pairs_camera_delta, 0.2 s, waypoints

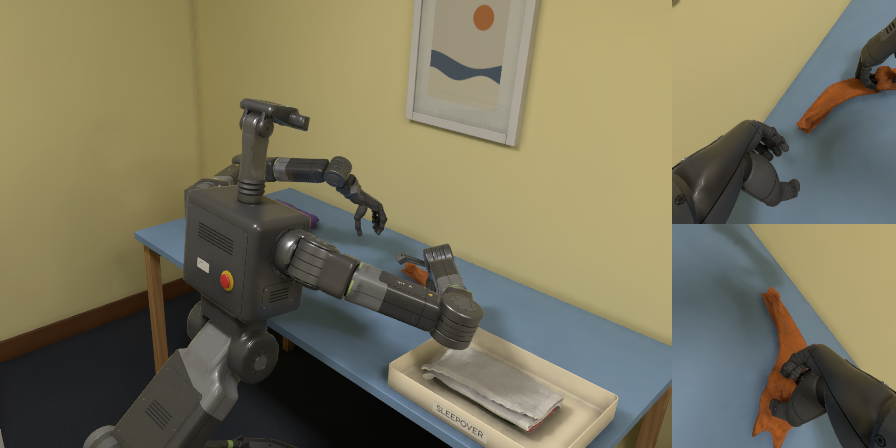R 278 229 1822, -4 92 39, 32 -36 87, 30, tips 15 23 125, 21 68 125, 4 68 125, -13 67 122, -28 70 109. L 102 21 1972, -4 92 40, -95 9 -30, 44, tips 15 -17 124, 21 -76 125, 4 -76 125, -13 -76 122, -28 -79 110. Base. Camera 1721, 3 -92 -40

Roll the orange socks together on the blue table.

R: position x=+0 y=+3 z=+1 rotation rx=-0.1 ry=+0.0 rz=+0.1 grip=-20 thumb thumb_x=+0 thumb_y=+10 thumb_z=+0 index index_x=+0 index_y=-11 index_z=+0 middle middle_x=+0 middle_y=-11 middle_z=+0 ring ring_x=+0 ring_y=-13 ring_z=+0 little little_x=+1 little_y=-12 little_z=+0 | L: position x=+0 y=+0 z=+0 grip=+1 thumb thumb_x=+0 thumb_y=+1 thumb_z=+0 index index_x=+0 index_y=+0 index_z=+0 middle middle_x=+0 middle_y=+0 middle_z=+0 ring ring_x=+0 ring_y=+0 ring_z=+0 little little_x=+0 little_y=+0 little_z=+0 | base forward=+0 left=+0 turn_left=+0.0
